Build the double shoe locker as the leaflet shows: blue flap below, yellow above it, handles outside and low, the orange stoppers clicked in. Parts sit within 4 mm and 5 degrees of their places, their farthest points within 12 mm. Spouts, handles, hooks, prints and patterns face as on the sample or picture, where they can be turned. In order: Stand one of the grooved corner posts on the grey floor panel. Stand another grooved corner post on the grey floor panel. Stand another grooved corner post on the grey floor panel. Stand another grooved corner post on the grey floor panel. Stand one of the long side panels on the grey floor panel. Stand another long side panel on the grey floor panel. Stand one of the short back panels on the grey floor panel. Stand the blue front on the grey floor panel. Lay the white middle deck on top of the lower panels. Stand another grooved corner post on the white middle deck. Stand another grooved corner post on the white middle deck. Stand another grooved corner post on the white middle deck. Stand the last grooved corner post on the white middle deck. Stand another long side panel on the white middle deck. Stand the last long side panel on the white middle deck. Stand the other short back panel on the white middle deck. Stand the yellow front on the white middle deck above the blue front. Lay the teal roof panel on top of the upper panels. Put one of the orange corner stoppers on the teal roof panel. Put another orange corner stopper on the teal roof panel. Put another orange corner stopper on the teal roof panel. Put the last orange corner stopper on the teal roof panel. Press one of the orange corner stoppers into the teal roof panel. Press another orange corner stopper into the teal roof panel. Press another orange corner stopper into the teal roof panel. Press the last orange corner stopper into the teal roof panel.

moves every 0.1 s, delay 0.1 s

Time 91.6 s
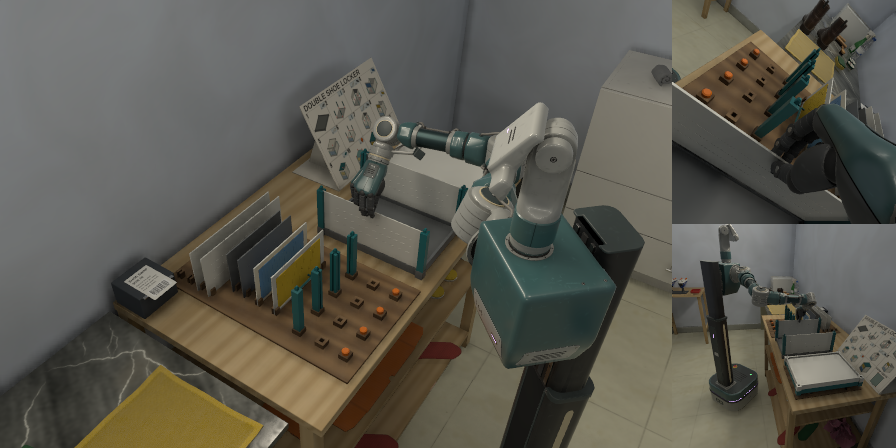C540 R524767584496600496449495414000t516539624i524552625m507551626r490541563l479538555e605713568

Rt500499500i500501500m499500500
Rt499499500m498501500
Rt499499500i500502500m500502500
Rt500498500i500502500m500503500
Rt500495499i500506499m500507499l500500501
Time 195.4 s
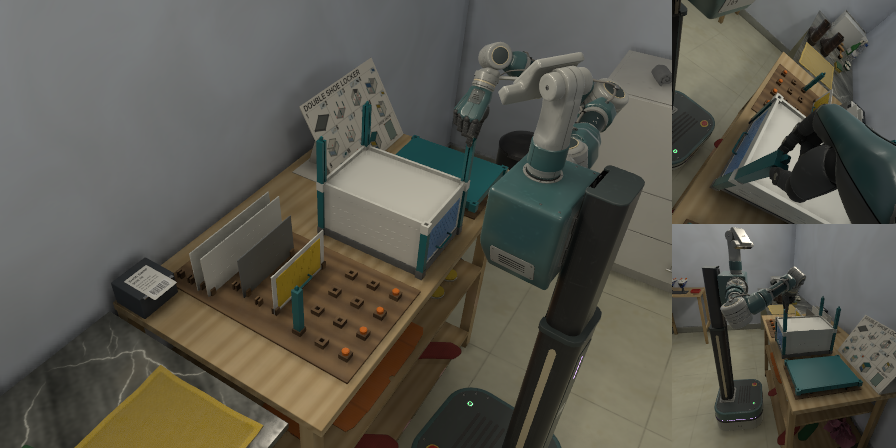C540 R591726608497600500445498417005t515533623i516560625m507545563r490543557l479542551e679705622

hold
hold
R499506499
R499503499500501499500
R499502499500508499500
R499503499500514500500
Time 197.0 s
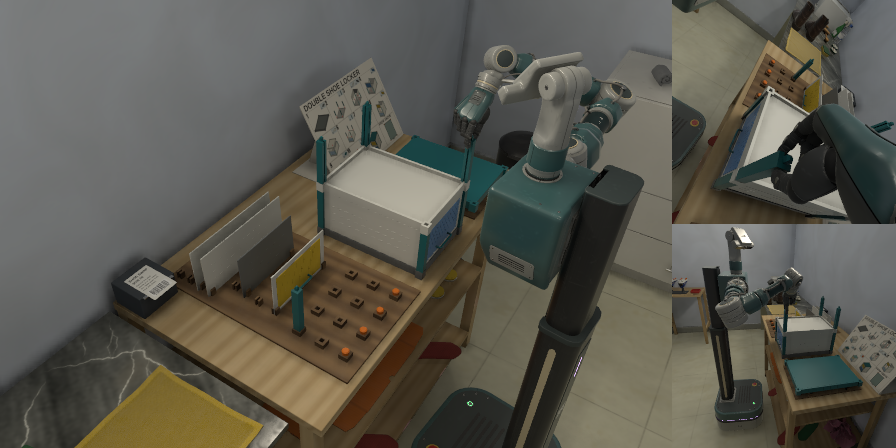C540 R591727608497600500433498425009t511530624i515563625m507545562r490543556l479542551e683704619

Rt502492500i500508500m500499504r500499502l500498502
Rt502490501i500511500r500498506l501498503
Rt502492501i500508500m500499509r500499505l501498506
Rr500499503l500499505
Rt501499500m500500506r500500502
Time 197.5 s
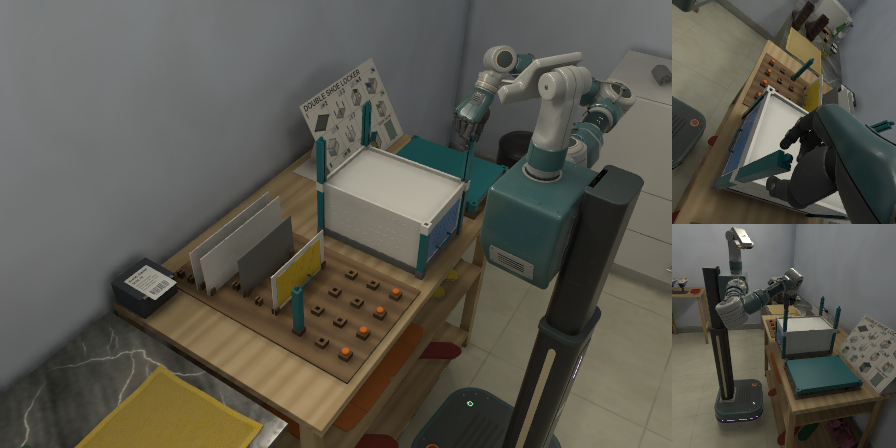C540 R591727608497600500433498426023t514521624i515573626m507543569r490541561l479540556e683704619

Rm500500503r500500502
R500496499500499500500r500500502l500500502
R500490499500496500500m499500501r500500502
R500483499501493500500r500500502
R500477499501489500500m500500501
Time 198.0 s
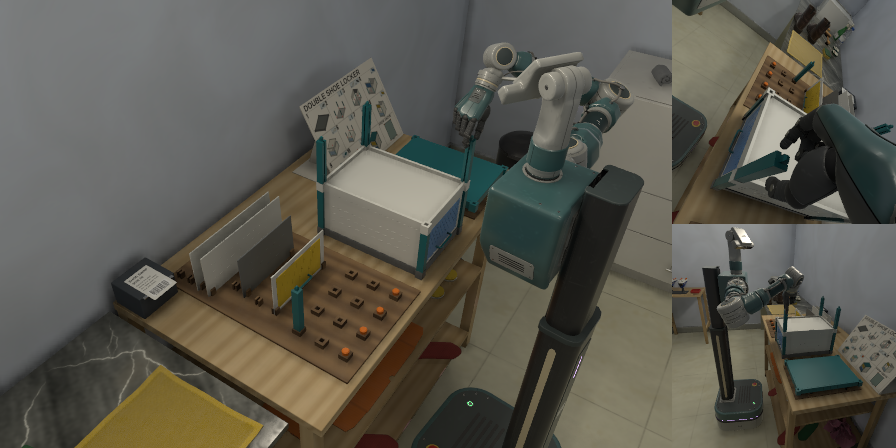C540 R591725609497600499436498423023t515520624i515573626m506543573r490541564l478539559e682704620

R500472499500490499500r500499502e482499511
R500471498e486497508
R501475498
R501482498
R501489498
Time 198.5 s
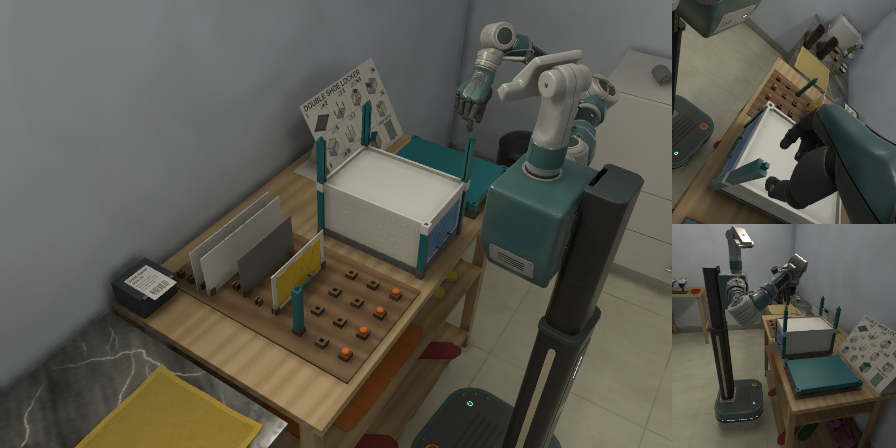C540 R592712609498600500444499417023t515520624i515573626m507543574r490540566l478539559e674704625

hold
hold
hold
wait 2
R500495499e502495498
R500487499e502487498
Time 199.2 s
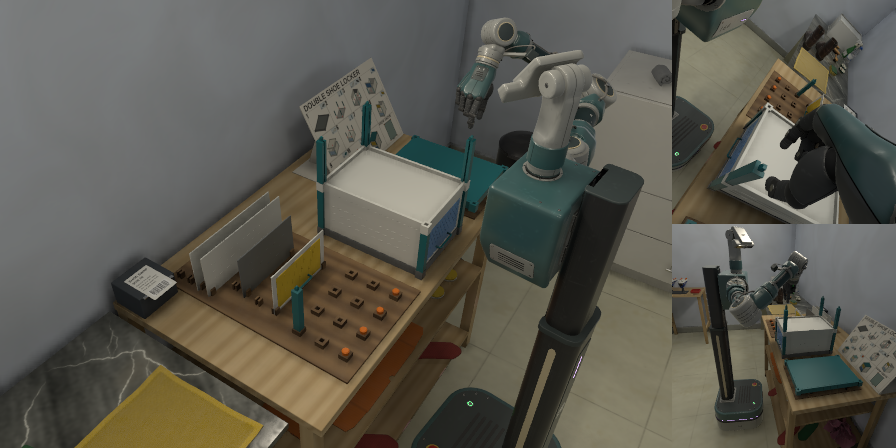C540 R592710609498600499444499417023t515520624i515573626m507543574r490540566l478539559e672704626

R500478498e502479499
R500473497e501475499
R500470498e500474500
R500472499e501476500
R500474499e501476499
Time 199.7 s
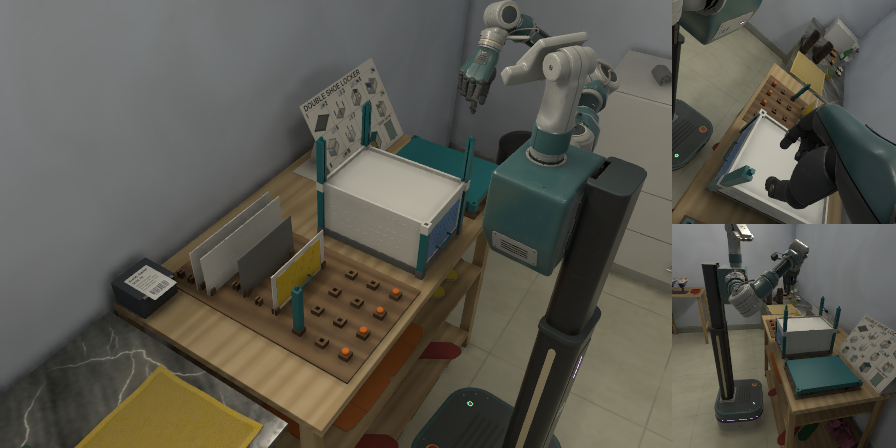C540 R592698609498600499444499417023t515520624i515573626m507543574r490540566l478539559e672694626

R500479498e503477498
R500485498e506480497
hold
hold
hold
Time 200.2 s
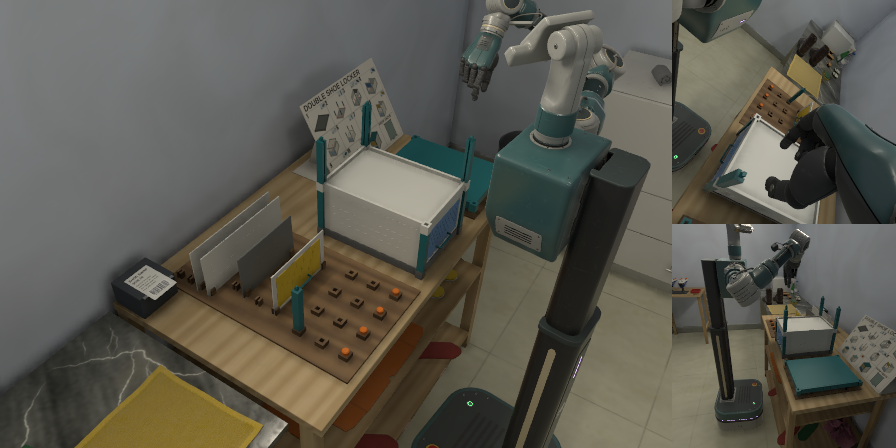C540 R592690609498600499444499417023t515520624i515573626m507543574r490540566l478539559e672683626

hold
hold
hold
B500505501
B500514503
B500525506
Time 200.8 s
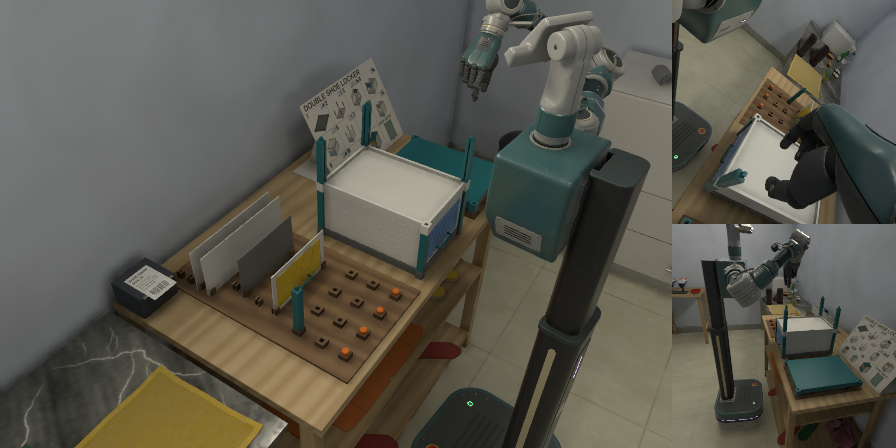C540 R592690609498600499444498417023t515520624i515573626m507543574r490540566l478539559e672684626

B500534509
B500543512
B500550514
B500557515
B500562516
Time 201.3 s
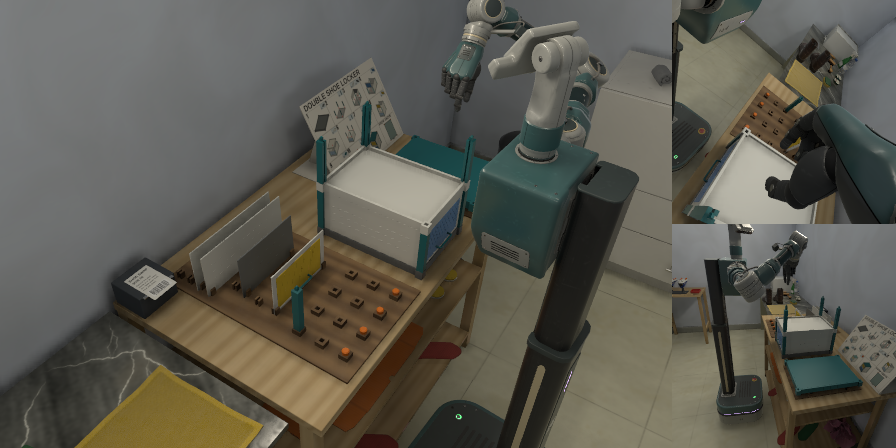C540 R576690593498600499447499415023t515520624i515573626m507543574r490540566l478539559e656684614

B500567517
B499570519
B499573520
B499574520
B499574519
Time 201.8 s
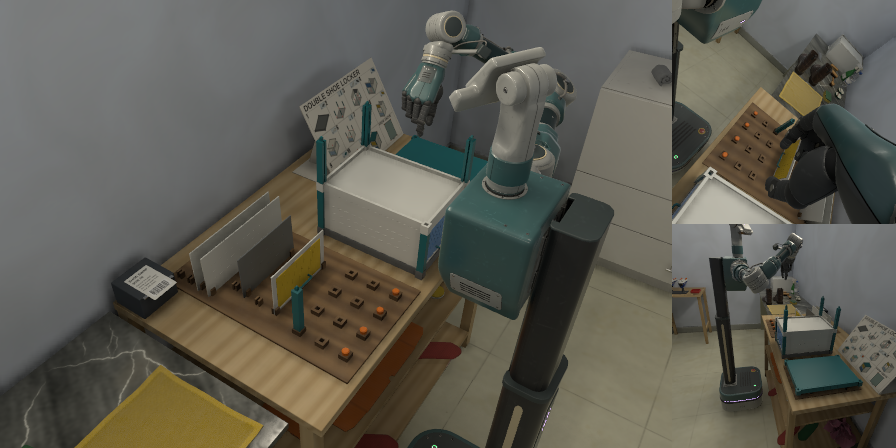C540 R550690564498600499453499412023t515520624i515573626m507543574r490540566l478539559e628684589

B499572519
B499570519
B500566518
B500561516
B500554514
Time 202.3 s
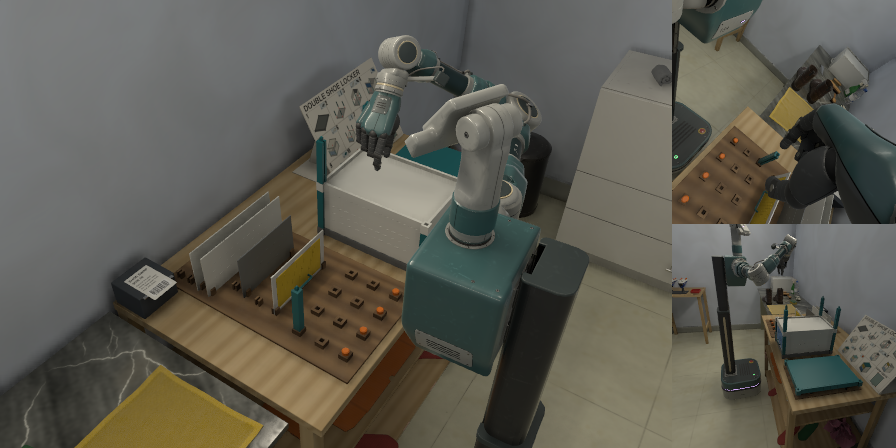C540 R523690530498600499459499409023t515520624i515573626m507543574r490540566l478539559e600684560

B500548513
B500540511
B500532509
B500522506
B500513503
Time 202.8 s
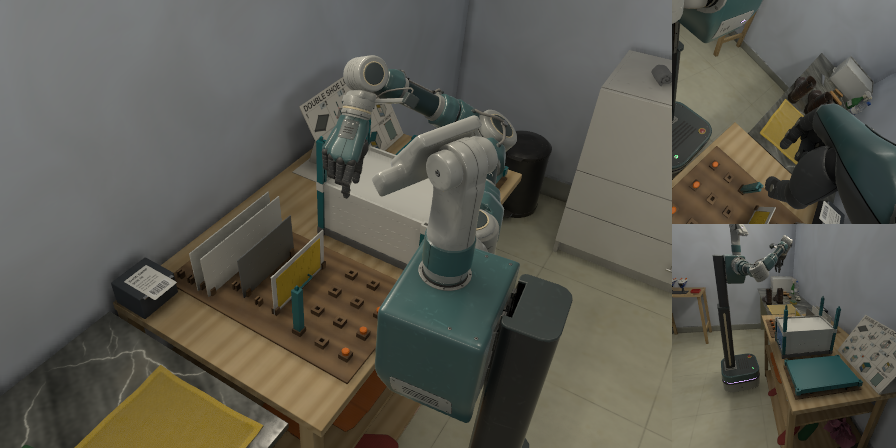C540 R508690508499600499463499407023t515520624i515573626m507543574r490540566l478539559e583684541

hold
hold
hold
hold
hold
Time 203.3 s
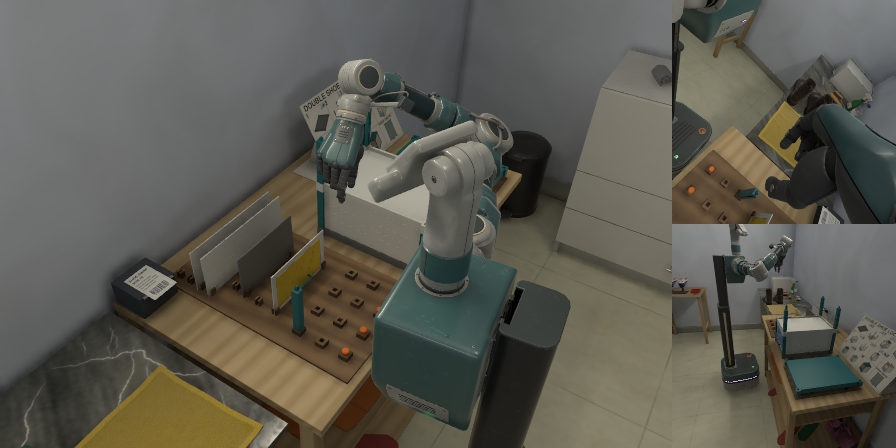C540 R506690506498600499463498407023t515520624i515573626m507543574r490540566l478539559e581684539

hold
hold
hold
R495508500500501500500
R488518500500503500500
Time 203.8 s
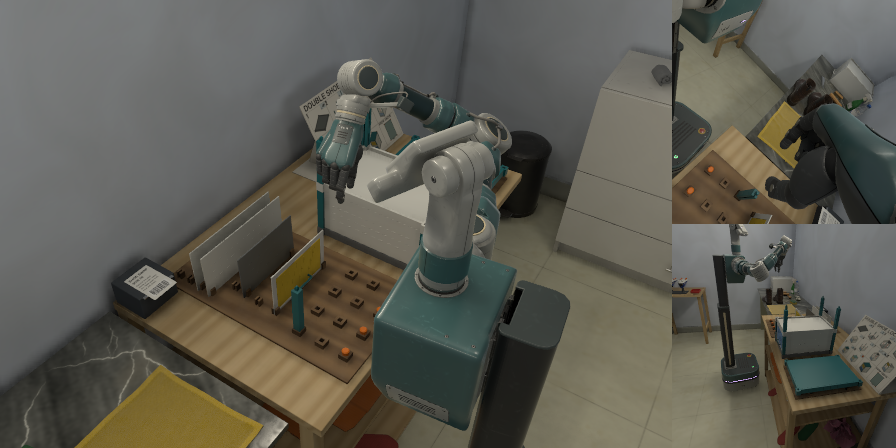C540 R506690505498600499463499407023t515520624i515573626m507543574r490540566l478539559e581684539

R480530502500505500500
R474538503501506500500
R471544504501506499500
R470546504500507500500
R471548504500507500500
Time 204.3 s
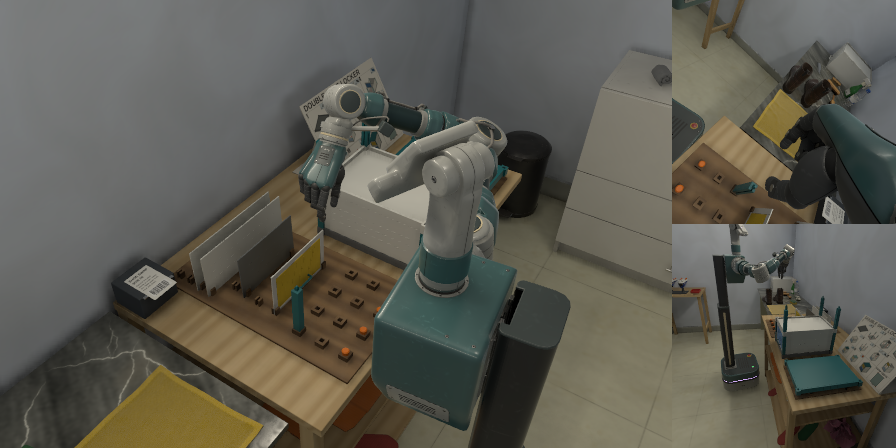C540 R495706507499600500456499410023t515520624i515573626m507543574r490540566l478539559e578687539

R473549504501506500500
R476550503501505500500
R479551502501505501500e493509501
R484552501500504501500e495510500
R489551501500503501500
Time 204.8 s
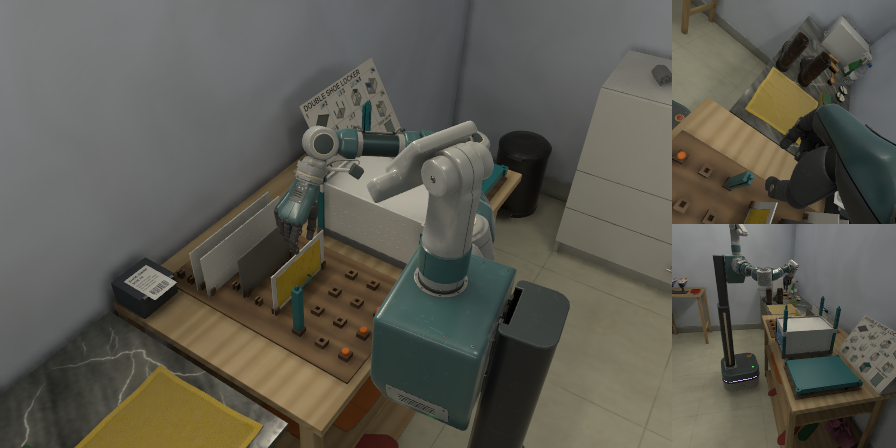C540 R482732509500600499447500415023t515520624i515573626m507543574r490540566l478539559e572693540

R493547500
R496539500501501500500
R499527499
R500518499
R501509499
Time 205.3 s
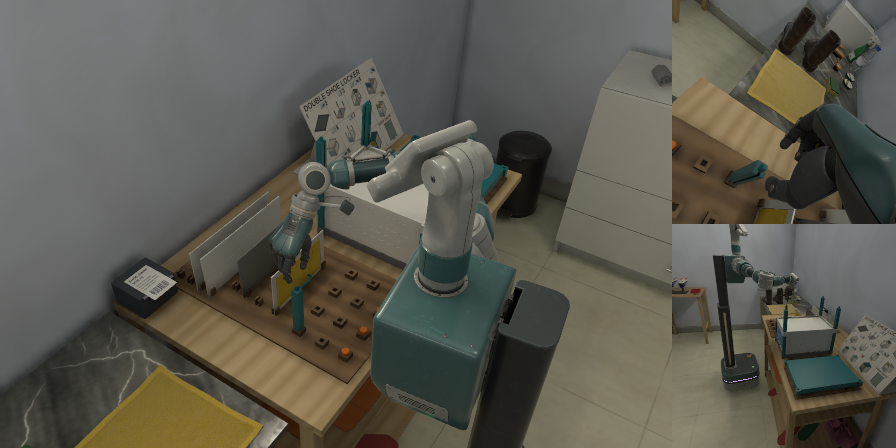C540 R478754510501600500444500417023t515520624i515573626m507543574r490540566l478539559e569699540

hold
hold
R500499498
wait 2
R500499498
hold
R500499498
hold
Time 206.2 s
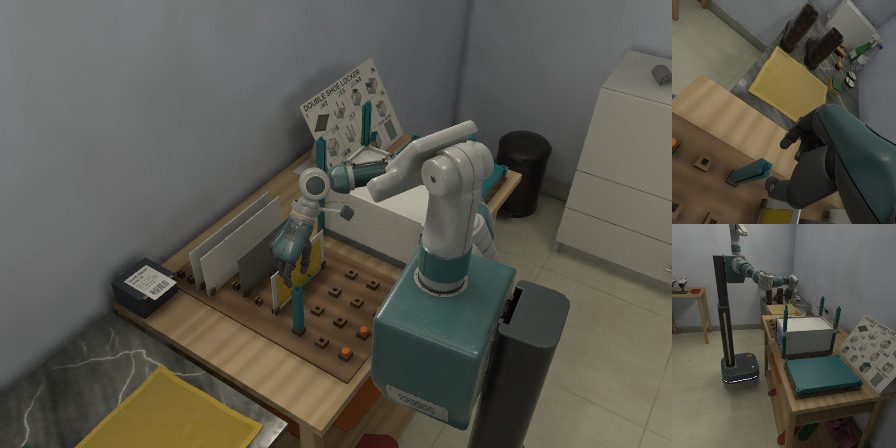C540 R478757510500600500444500417023t515520624i515573626m507543574r490540566l478539559e569699540

hold
R500507499500500501500
R500515499
R500522499500501501500
R500523499
R501519499
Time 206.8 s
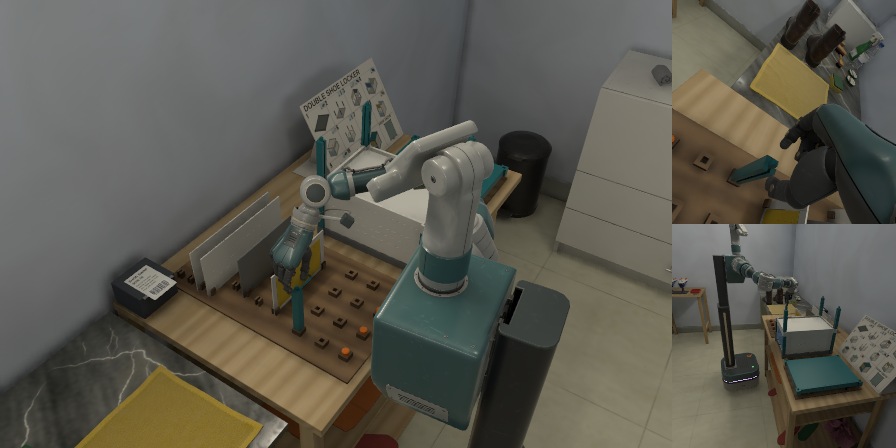C540 R477763510499600500443499418023t515520624i515573626m507543574r490540566l478539559e569701540

R501513499
R500507498
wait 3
R501499499
hold
R501499499
